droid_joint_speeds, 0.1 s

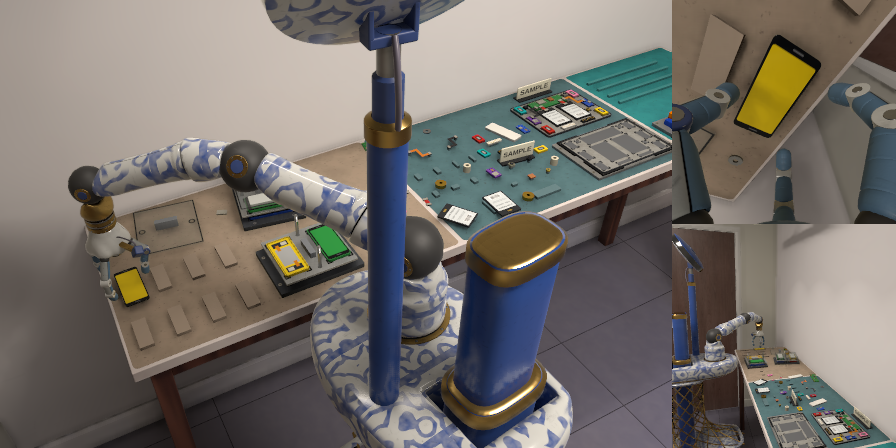R joints -28 69 36 44 -35 75 -31, 543 417 46, 0 0 -100, 10 99 0, 91, tips 0 -54 147, 46 27 147, -47 27 147. Torso joints 550. Base. Camera -598 571 1046, 65 -41 -64, -56 -83 -4

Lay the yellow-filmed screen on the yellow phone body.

[0.00, 0.07, -0.03, 0.05, -0.01, -0.12, 0.02, 0.35, 0.000, 0.000, 0.000, 0.000, 0.000, 0.000, 0.000, 0.000, 0.000, 0.000, 0.000, 0.000, 0.00]
